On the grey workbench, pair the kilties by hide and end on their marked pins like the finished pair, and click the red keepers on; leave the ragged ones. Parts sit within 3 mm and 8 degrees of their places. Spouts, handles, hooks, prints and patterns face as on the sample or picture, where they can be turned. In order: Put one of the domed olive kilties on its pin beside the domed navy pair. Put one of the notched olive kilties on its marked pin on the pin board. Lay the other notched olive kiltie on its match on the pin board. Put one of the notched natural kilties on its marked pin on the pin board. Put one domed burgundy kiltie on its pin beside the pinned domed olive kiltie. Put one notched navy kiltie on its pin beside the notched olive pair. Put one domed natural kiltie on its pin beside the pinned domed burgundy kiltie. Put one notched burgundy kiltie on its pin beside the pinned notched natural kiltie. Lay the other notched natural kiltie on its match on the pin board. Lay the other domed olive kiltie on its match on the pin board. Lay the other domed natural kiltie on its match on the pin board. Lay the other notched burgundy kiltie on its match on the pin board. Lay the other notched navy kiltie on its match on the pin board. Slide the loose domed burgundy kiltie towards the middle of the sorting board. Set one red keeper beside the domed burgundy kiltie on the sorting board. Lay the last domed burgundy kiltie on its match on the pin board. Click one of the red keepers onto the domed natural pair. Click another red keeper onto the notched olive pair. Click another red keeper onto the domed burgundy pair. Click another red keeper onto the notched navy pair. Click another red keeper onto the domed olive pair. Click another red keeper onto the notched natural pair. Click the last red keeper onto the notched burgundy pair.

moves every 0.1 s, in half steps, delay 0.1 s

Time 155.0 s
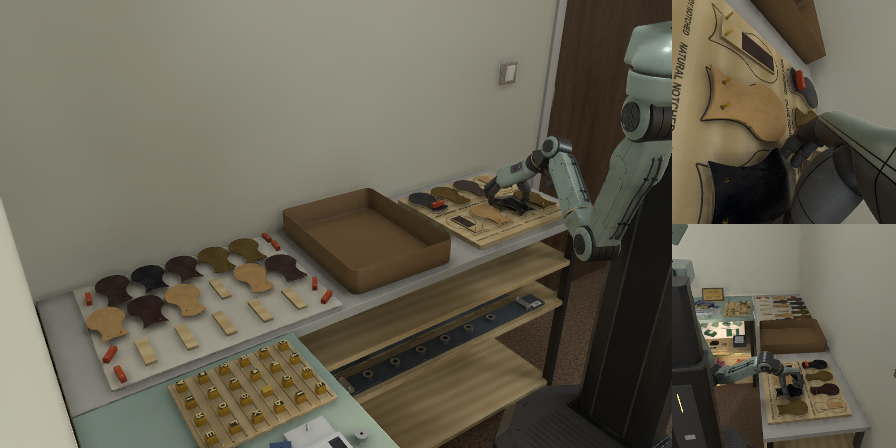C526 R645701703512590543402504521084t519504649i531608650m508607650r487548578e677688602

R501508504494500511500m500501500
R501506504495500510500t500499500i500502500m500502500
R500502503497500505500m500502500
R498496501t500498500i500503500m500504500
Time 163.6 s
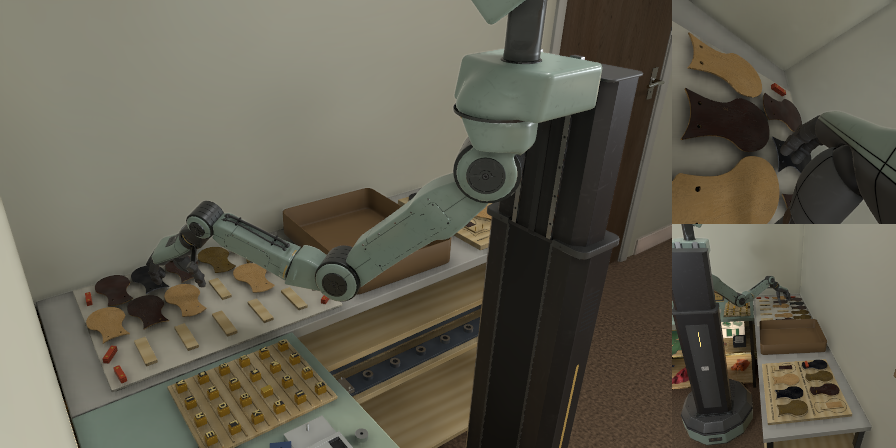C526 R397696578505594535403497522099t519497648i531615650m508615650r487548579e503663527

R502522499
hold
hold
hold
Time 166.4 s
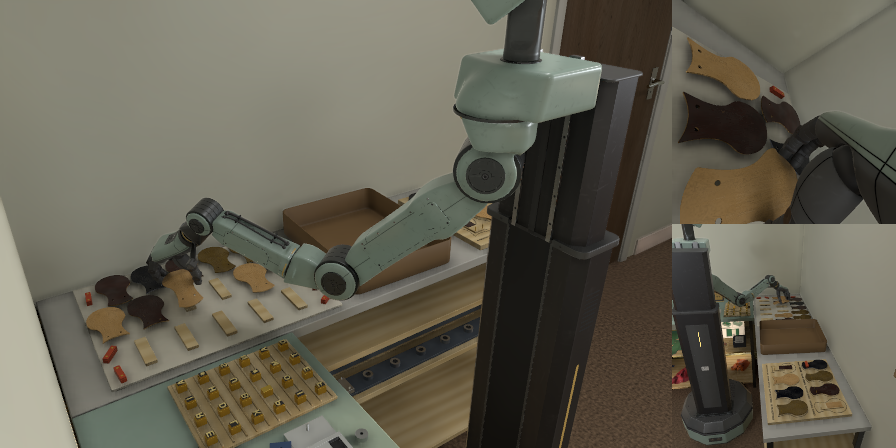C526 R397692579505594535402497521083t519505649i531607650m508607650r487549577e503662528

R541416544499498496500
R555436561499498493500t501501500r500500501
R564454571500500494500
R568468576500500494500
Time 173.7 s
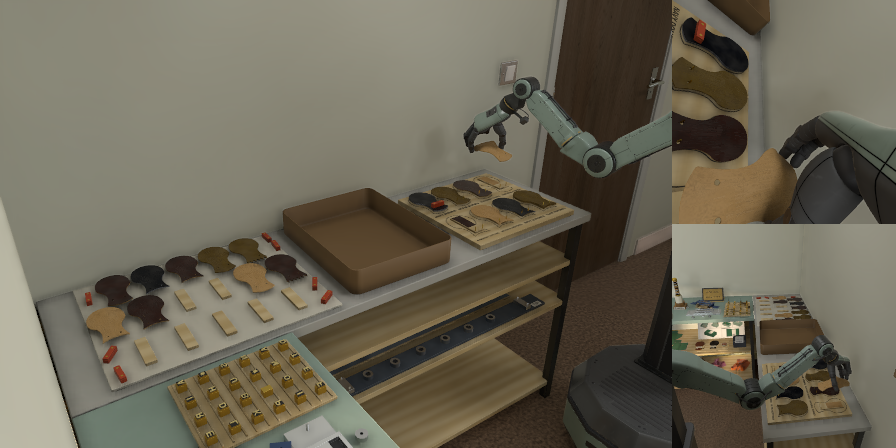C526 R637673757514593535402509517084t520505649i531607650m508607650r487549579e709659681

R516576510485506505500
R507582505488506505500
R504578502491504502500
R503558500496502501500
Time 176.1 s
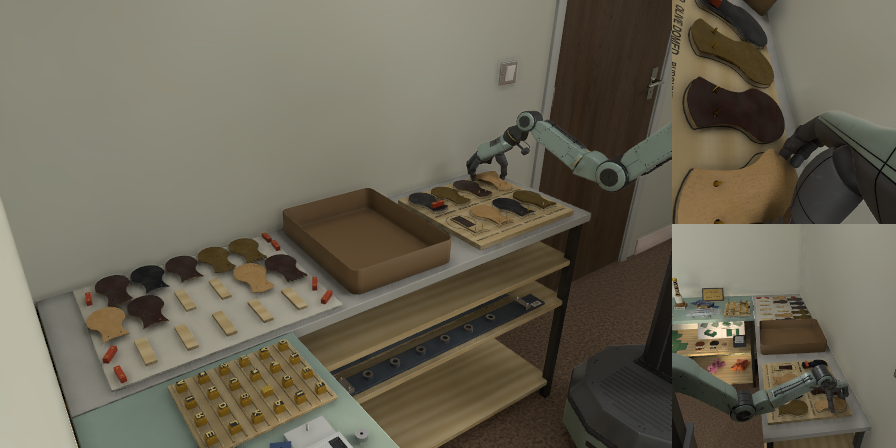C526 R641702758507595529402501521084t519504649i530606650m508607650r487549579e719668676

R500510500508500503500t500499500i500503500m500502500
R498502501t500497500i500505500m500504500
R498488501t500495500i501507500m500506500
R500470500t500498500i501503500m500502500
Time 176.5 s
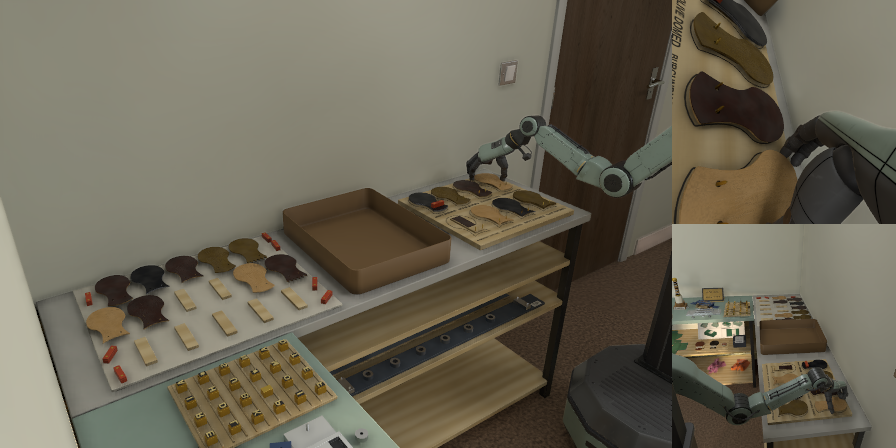C526 R640702758504594534402497521092t519500649i530612650m508611650r487549579e721671673

R497444497t500497500i500503500m500503500r500500501
R493422492i500501500m500502500
R479412479t500499500
R461416465502500499500
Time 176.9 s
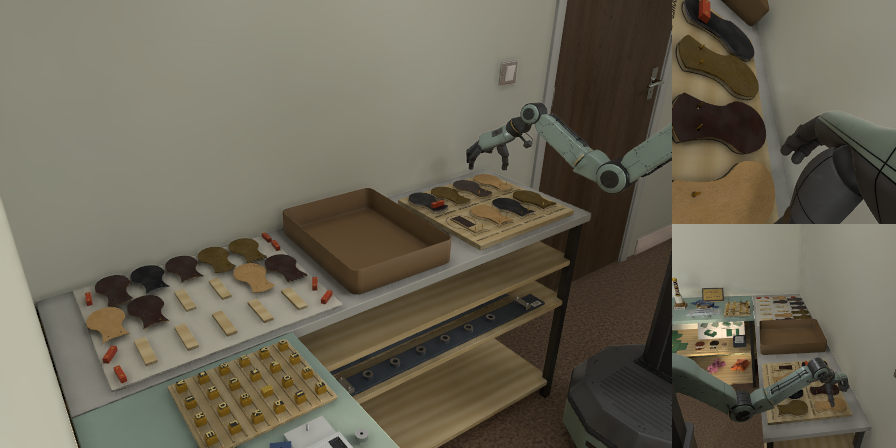C526 R639689757504594534402497521100t519497649i531615650m508615650r487549579e719669675

R446432449
R435448437
R427464431
R424478428501500502500
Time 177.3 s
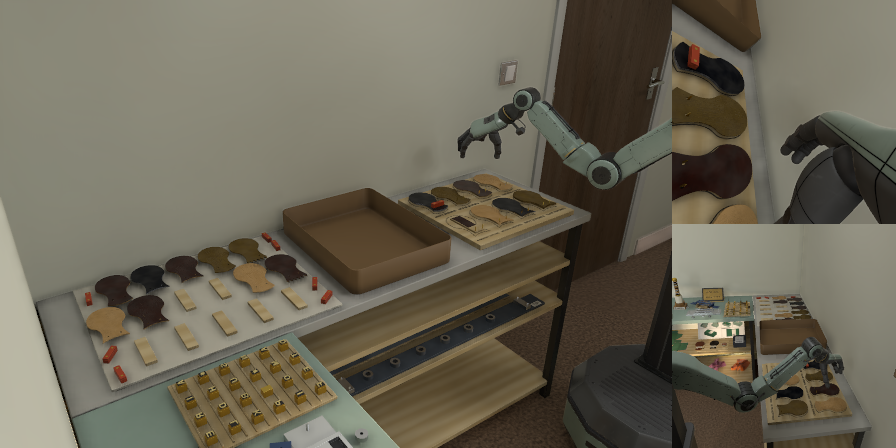C526 R626674744505593535402497521099t519497649i531615650m508615650r487549579e710665673

R424488428
R423492426
R423496426502498499500
R425500425
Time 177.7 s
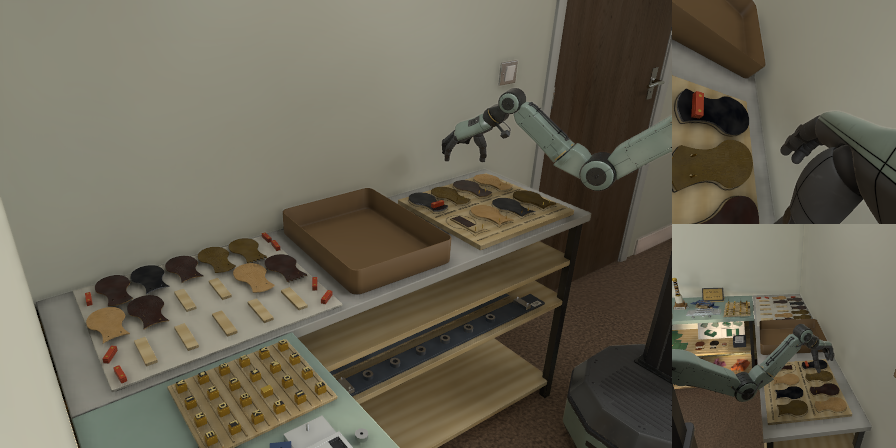C526 R611672730505593536402497521099t519497649i531615650m508615650r487549579e700662666

R425500425501500502500
R423500426501500502500
R423500426
R424500428501498502500
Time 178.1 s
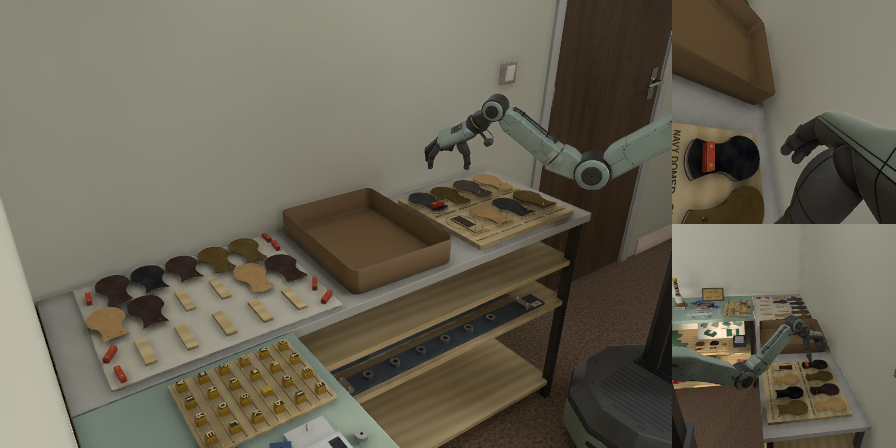C526 R592672711505593537402497521099t519497649i531615650m508615650r487549579e691658658

R423500426
R425498425501498502500
R426498427
R429500430501500502500
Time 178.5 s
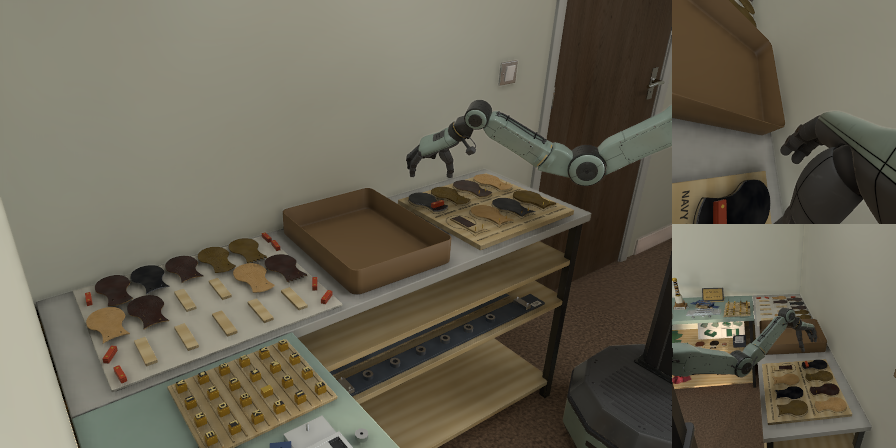C526 R575672695505592538402497520099t519497649i531615650m508615650r487549579e681650650

R440500443
R456498459501498502500
R479498479
R495498494
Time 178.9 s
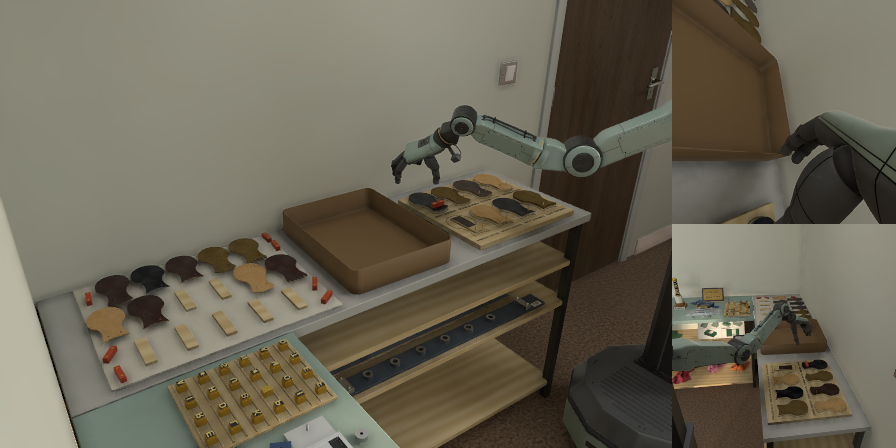C526 R564672683505592539402497519099t519497649i531615650m508615650r487549579e673641643

hold
hold
hold
hold
hold
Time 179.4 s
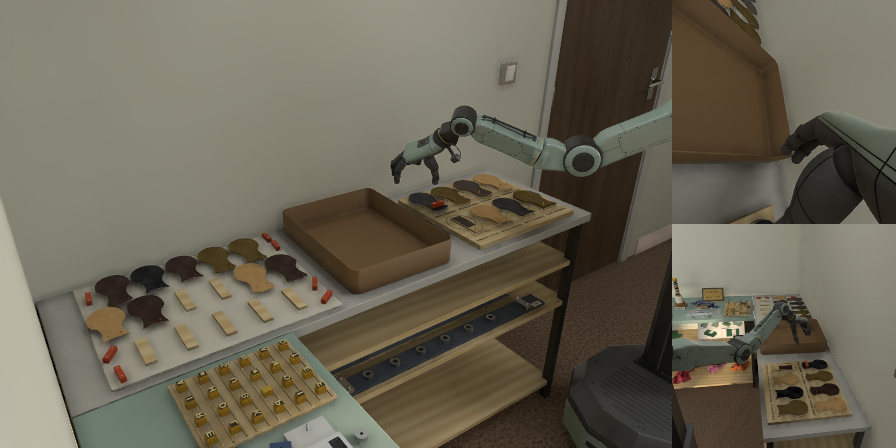C526 R563672683504592539402496519099t519497649i531615650m508615650r487549580e673640643

B503500500
R500500500 B508500500
B513500500
B517500500
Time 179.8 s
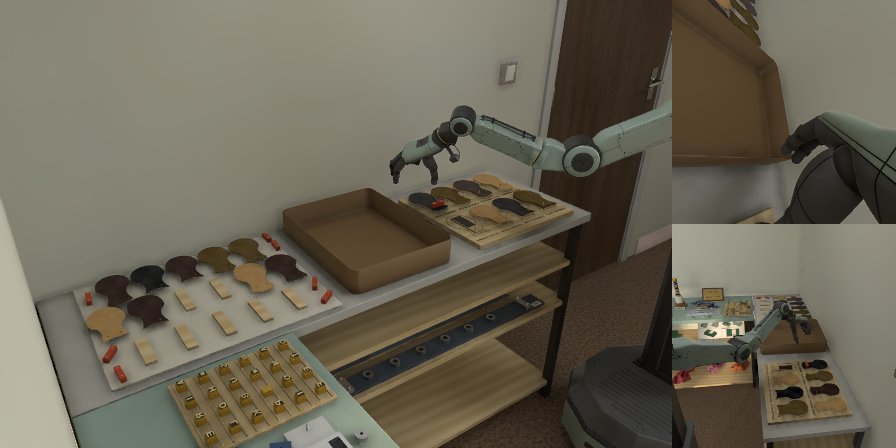C526 R562672682504592538402496519099t519497649i531615650m508615650r487549579e672640642

B521500500
B525500499
B529500499
B532500499
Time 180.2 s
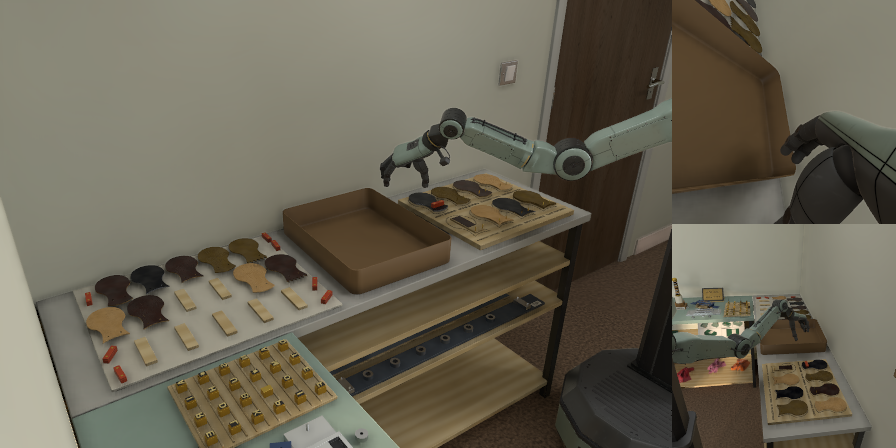C526 R555672677504592538402496519099t519497649i531615650m508615650r487549579e664640637

B536500499
B540500499
B543500499
B546500499
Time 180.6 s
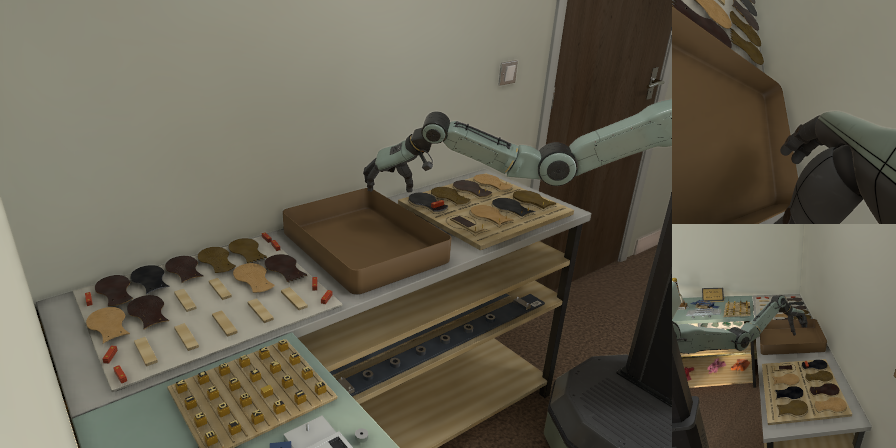C526 R539672668504592538402496519099t519497649i531615650m508615650r487549580e651640628

B549500499
B552500499
B554500498
B556500498
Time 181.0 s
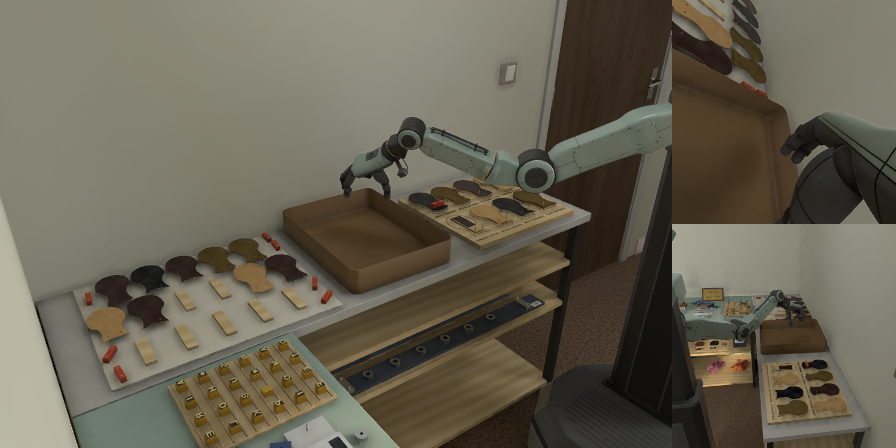C526 R523672657504592538402496520099t519497649i531615650m508615650r487549580e633640617

B559500499
B561500499
B562500498
B563500498
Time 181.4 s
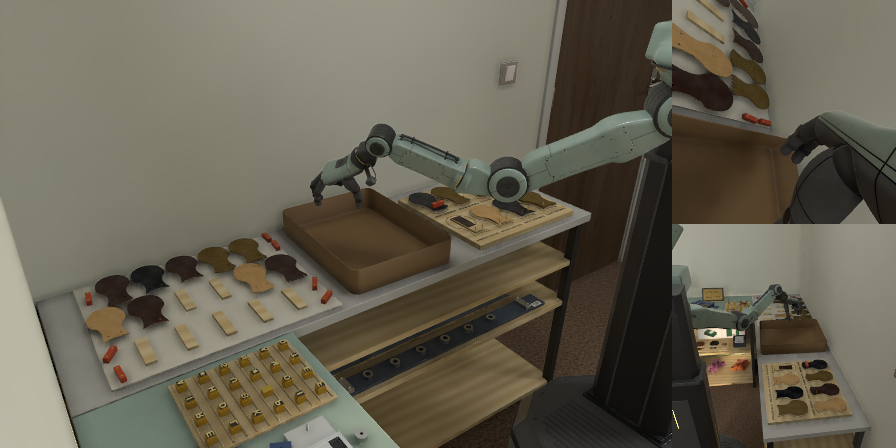C526 R499672642505592538402496520099t519497649i531615650m508615650r487549580e611640603

B564500499
B565500499
B566500498
B566500498
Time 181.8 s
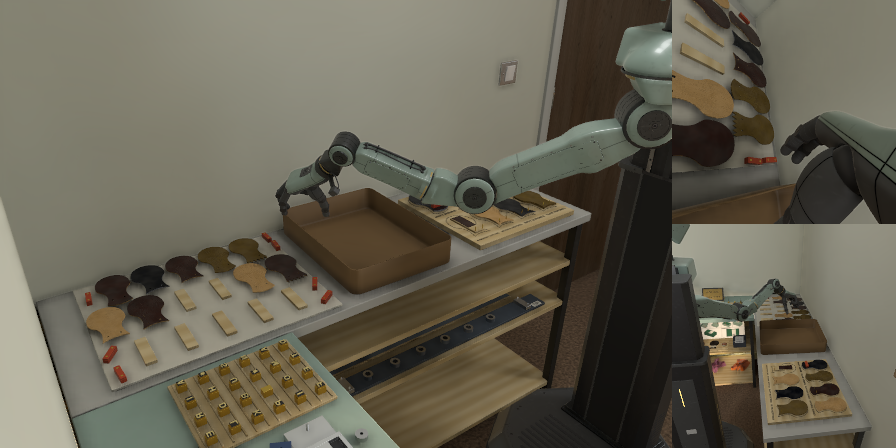C526 R475672627505592538402496521099t519497649i531615650m508615650r487549580e587640588

B565500498
B565500499
B565500499
B564500498
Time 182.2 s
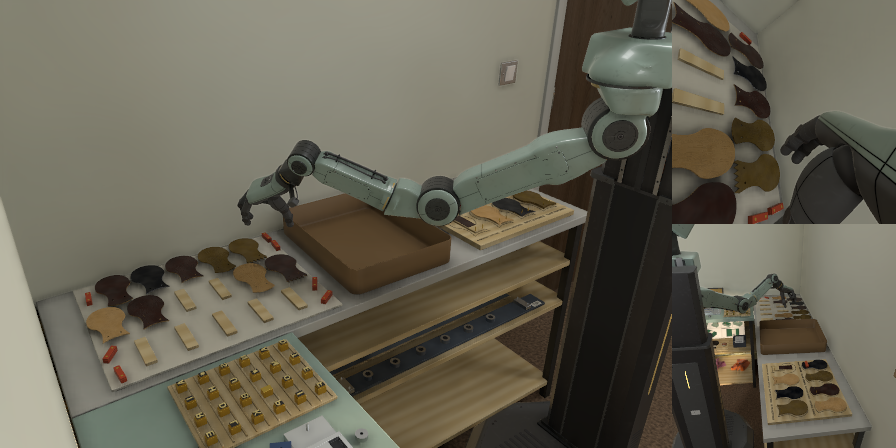C526 R453672614505592538402496521099t519497649i531615650m508615650r487549580e562640572

B563500498
B561500499
B559500499
B557500498
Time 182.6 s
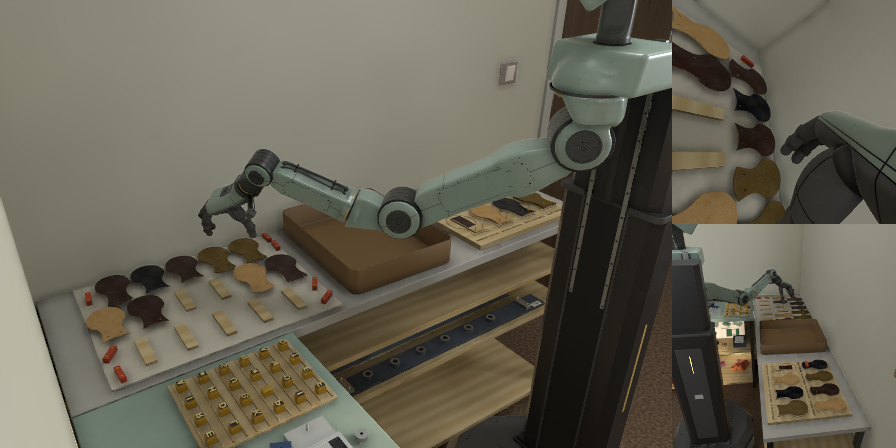C526 R427672598505592538402497521099t519497649i531615650m508615650r487549580e538640557

B556500498
B553500499
B550500499
B547500499
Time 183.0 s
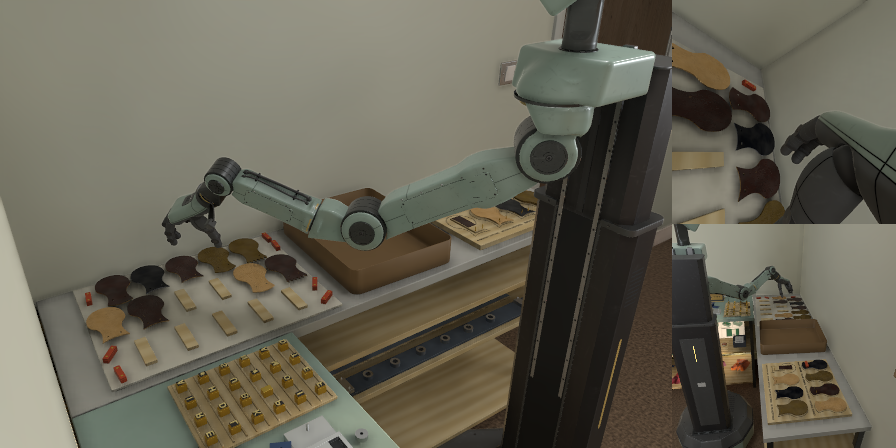C526 R406672586505592538402497522099t519497649i531615650m508615650r487549580e517640545

B544500499
B541500499
B538500499
B534500499
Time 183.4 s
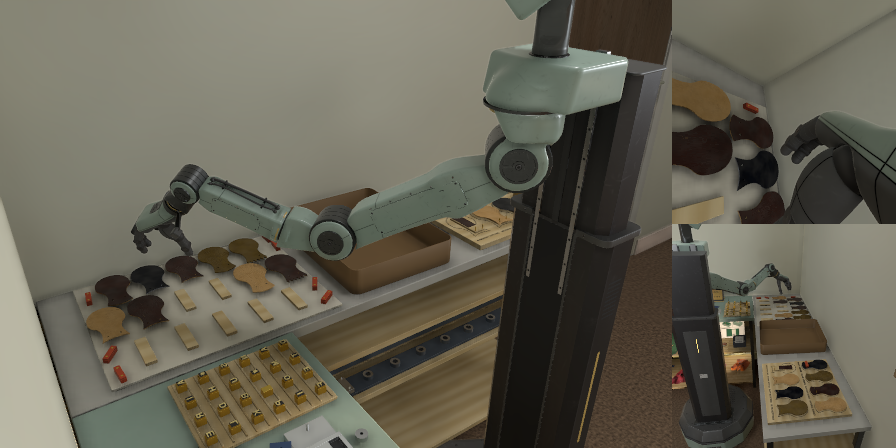C526 R390672577505592538403497522099t519497649i531615650m508615650r487549580e500640534

B531500499
B527500500
B522500500
B518500500
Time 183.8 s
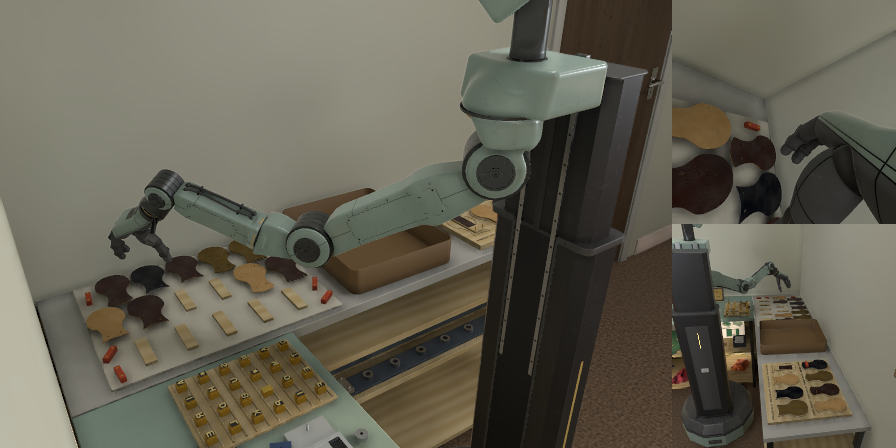C526 R379672570506592538403497522099t519497649i531615650m508615650r487549579e488640527

B514500500
B510500500
B506500500
hold
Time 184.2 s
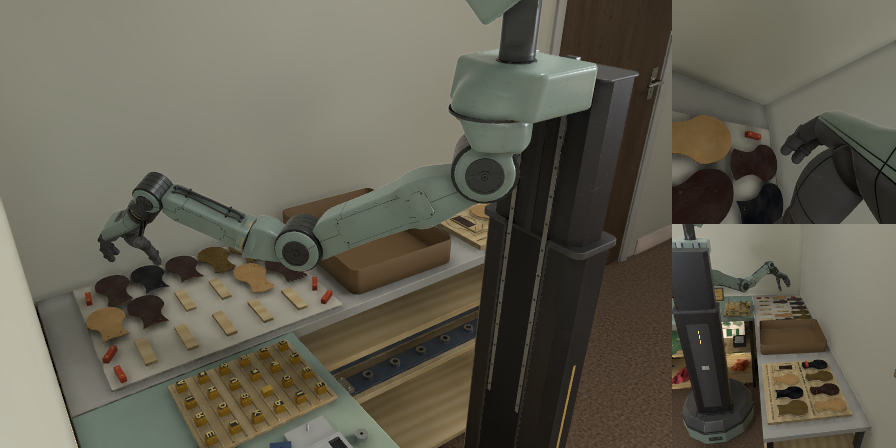C526 R374672568506592538403497522099t519497649i531615650m508615650r487549580e483640524

hold
R508524493
R511552488
R508580488500498500500
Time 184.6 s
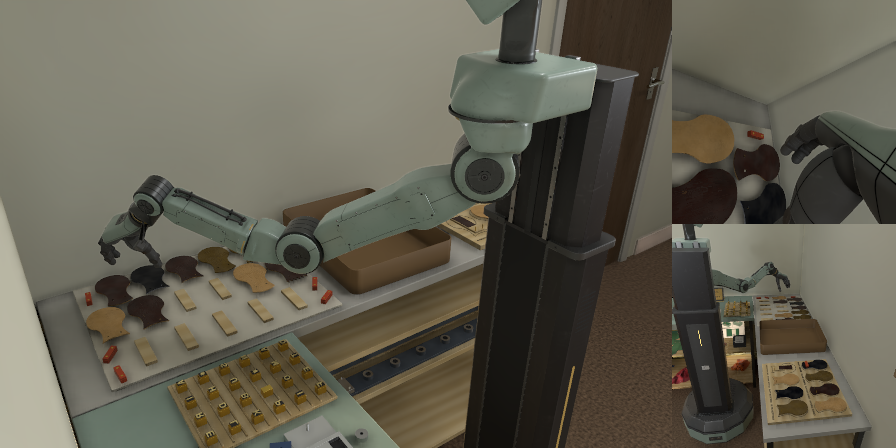C526 R375676567506592538403497522099t519497649i531615650m508615650r487549580e483642523

R505596493
R503600497
R502590499
R502572499
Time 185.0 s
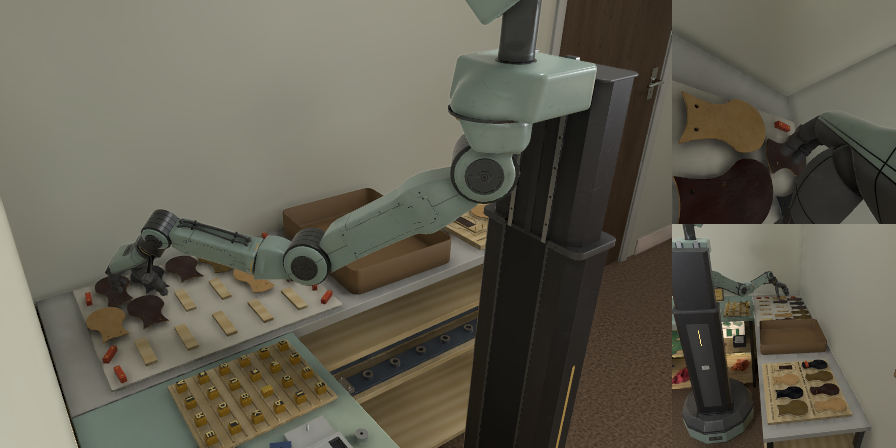C526 R376694565505592538402497522099t519497649i531615650m508615650r487549580e486648522

R502548499
R500522500
hold
hold
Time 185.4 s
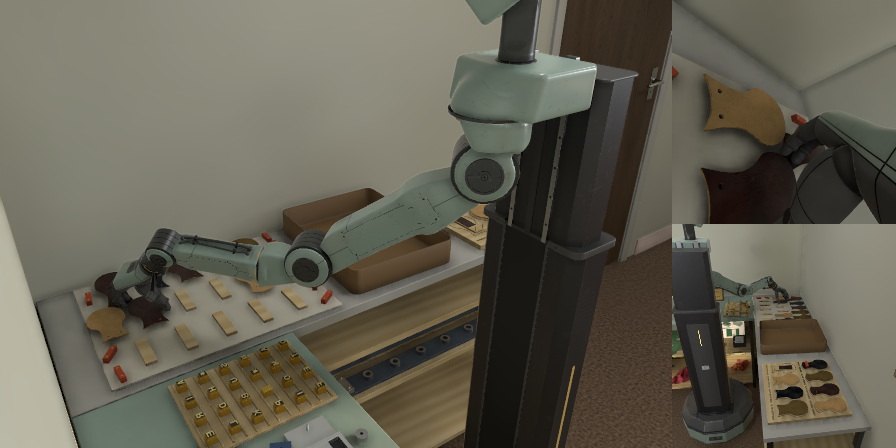C526 R376705565505592538402496522099t519497649i531615650m508615650r487549580e487649522

R500500500
hold
Rt500504500i500496500m500496500
R500502500t500505500i500495500m500495500
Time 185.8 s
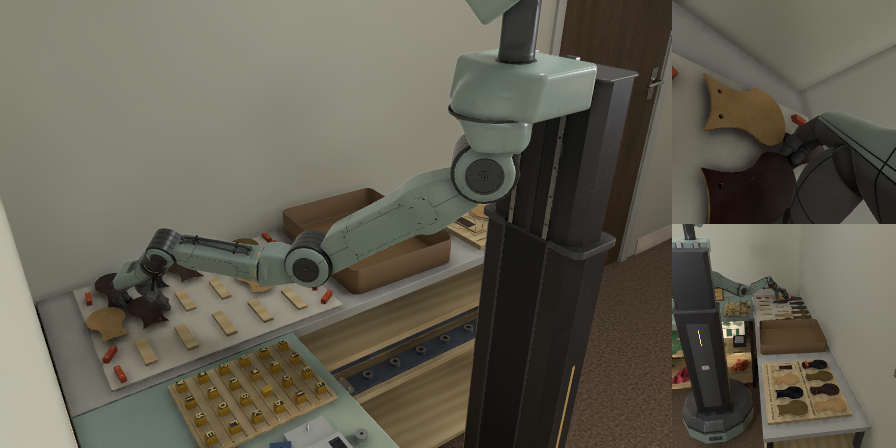C526 R376705565505592538402496522099t519497649i531615650m508615650r487549580e487649522

R498502501t500505500i500495500m500495500
Ri500498500m500499500
Rt501507501i500496501m500497500r500500498
Rt501508501i500495501m500497500r500500496
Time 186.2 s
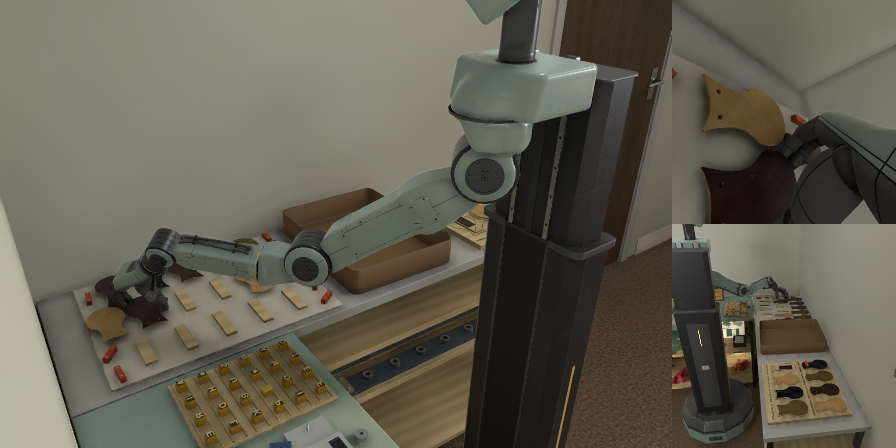C526 R375705565505592538402496522090t519501649i531611650m508610650r487549579e487649522

Rt501508501m500496500
Ri500494500r500500497
Rr500500497
Rt501505500i500495500m500499500r500500497
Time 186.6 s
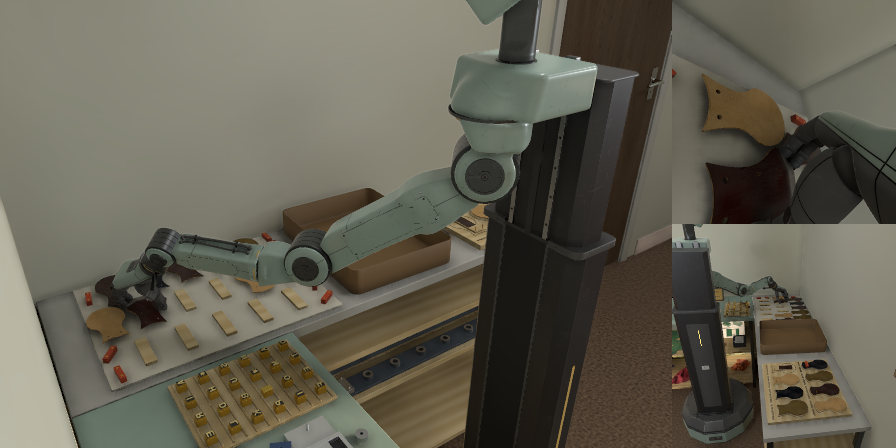C526 R375705565505592538402496522083t519506649i531609650m508606650r487549575e487649522

Ri500497500m500499500r500501497
R502502499t501502500r500501497
R502500499
R500492500r500500501
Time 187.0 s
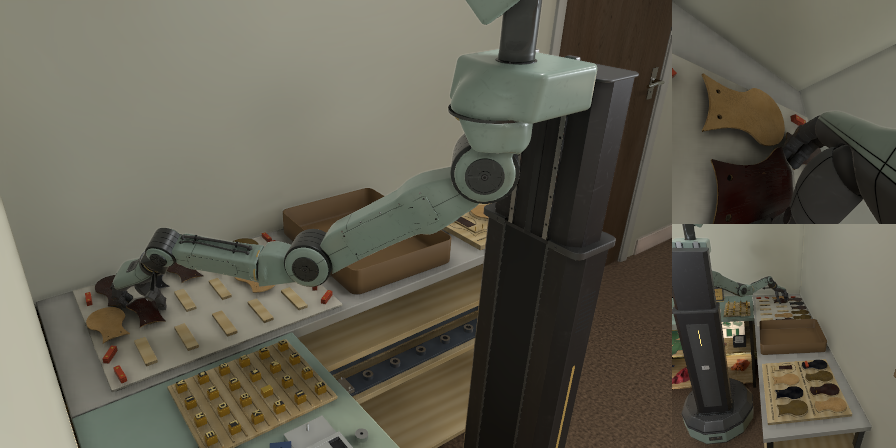C526 R376705565505592538402496522080t519508649i531608650m508606650r487550571e487649522

R500484500t500499500r500500503
R500464500501498502500i500499500r500499504
R503442500m500501500r500499503
R511424501502500499500r500499503
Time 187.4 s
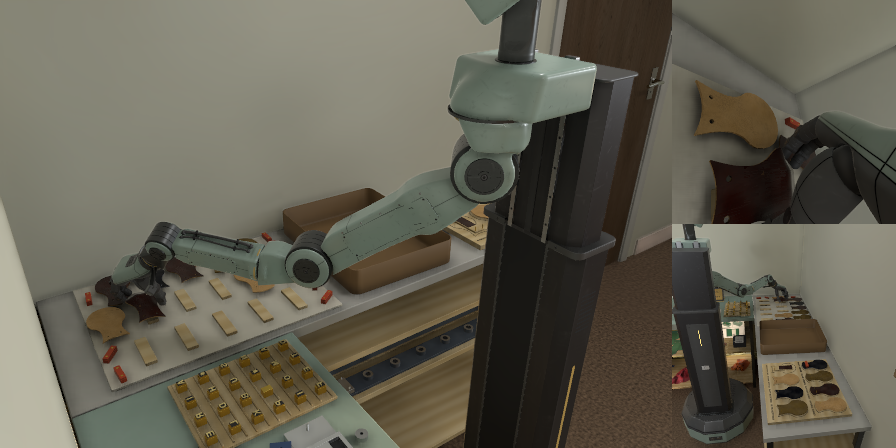C526 R376699565504592539402496521082t519506649i531607650m508605650r487549574e487649522

R524410500502500496500
R541416499502500496500r500500502
R560434499502500496500
R572448501502500496500r500500501
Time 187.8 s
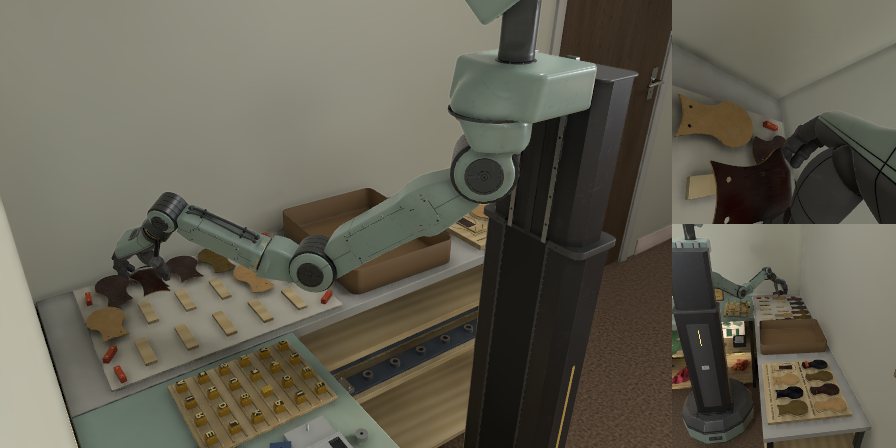C526 R383681565505592540402497520082t519506649i531607650m508606650r487549577e489652521

R584460502503500495500
R595472500502500493500r500500501
R601484500
R603490500500500494500
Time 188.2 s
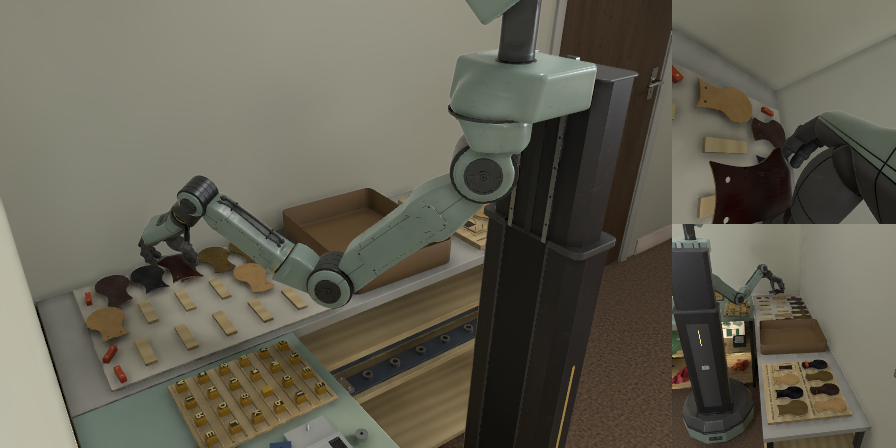C526 R402673565507591542402498519082t519506649i531608650m508606650r487549578e498662521

R605496499502500493500
R601500500502502493500t500500499
R584502502502502493500
R561502500t500501500
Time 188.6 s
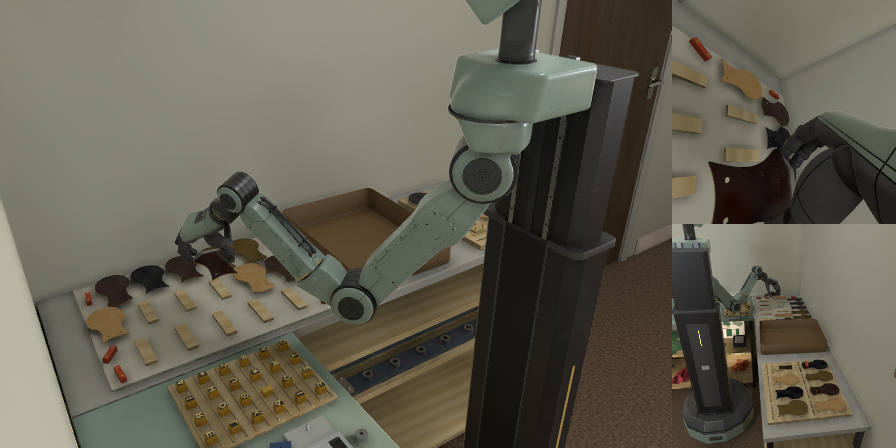C526 R424672566509590543402500519083t519505649i531607650m508606650r487549578e511673520

R533502501
R508502501500500497500
R500500500
hold
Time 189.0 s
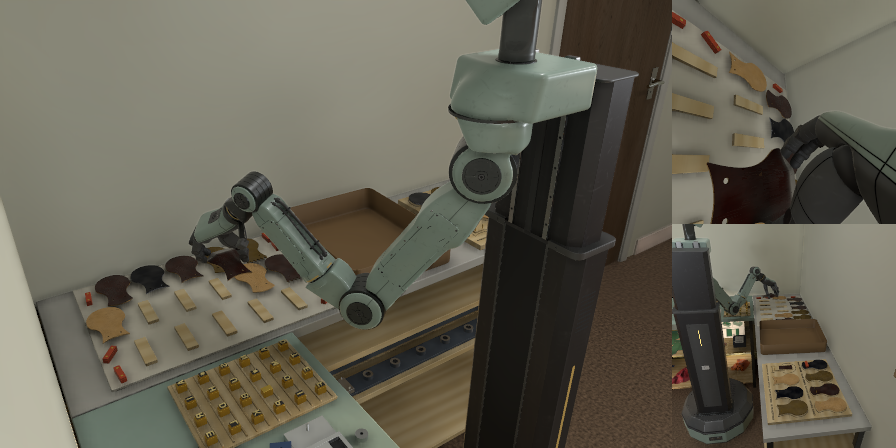C526 R431672566510590543402502519084t519504649i531608650m508606650r487549578e515676520

hold
R500500500 B498500500
B494500500
B488500500
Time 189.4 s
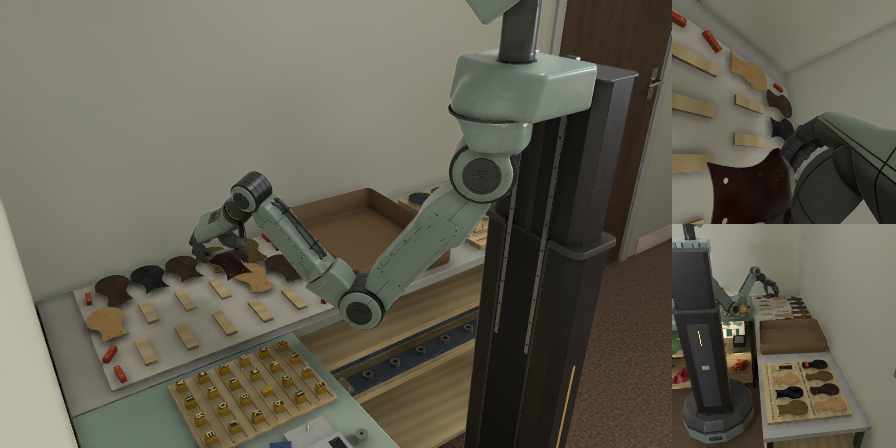C526 R431672566511589543402502519083t519505649i531608650m508606650r487549578e515676520

B483500500
B479500500
B475500501
B471500501
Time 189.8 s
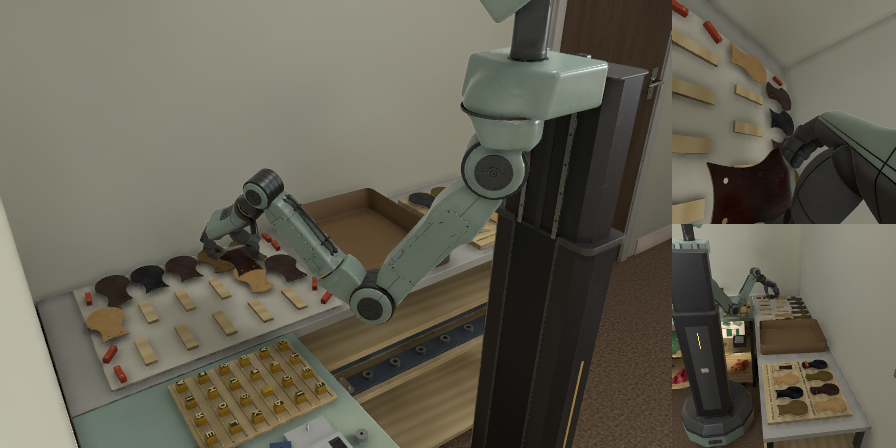C526 R438672571511589543402502519083t519505649i531608650m508606650r487549578e521676524

B466500501
B462500501
B458500501
B455500501
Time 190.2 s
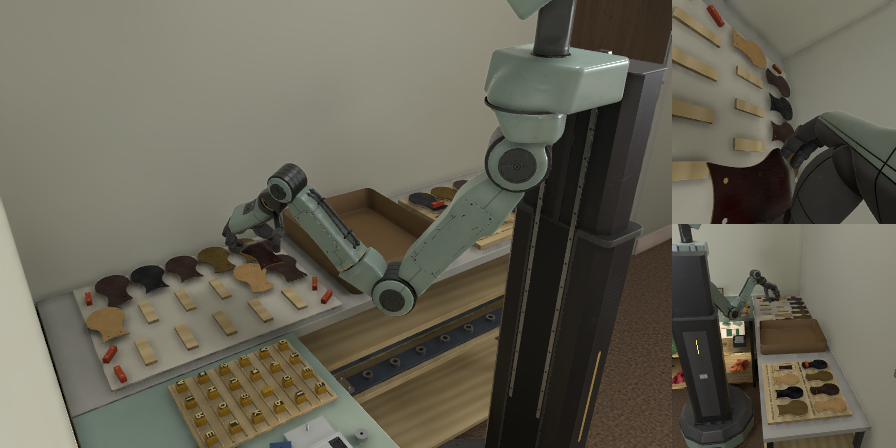C526 R451672578511589543402502519083t519505649i531608650m508606650r487549578e534676531

B451500501
B448500501
B446500501
B443500501
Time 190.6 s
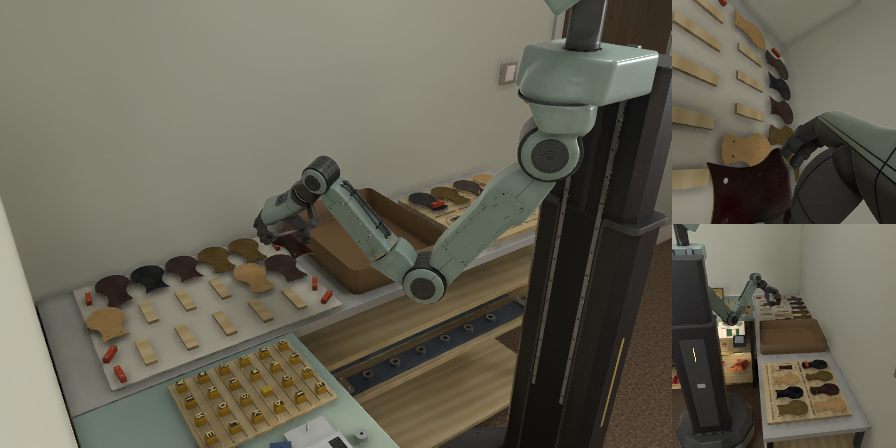C526 R467672588510589544402502519083t519505649i531608650m508606650r487549578e552676543

B441500502
B439500502
B438500502
B436500501
